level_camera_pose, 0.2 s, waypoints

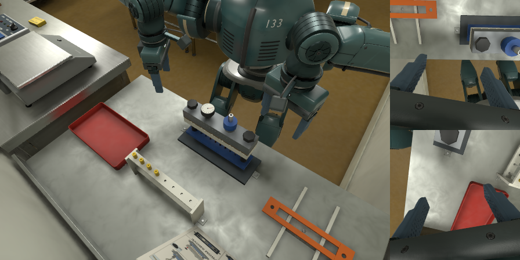R -121 444 516, 0 100 0, -14 0 -99, 83. L 174 424 324, 0 100 0, -63 0 78, 82. Base. Camera 730, -5 81 59, 100 6 0
R470611379500600500486500401083 L544606331500600500437500578082 B500500500

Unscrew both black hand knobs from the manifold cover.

R473612378500600501443500418077 L541607334499600500444500583075
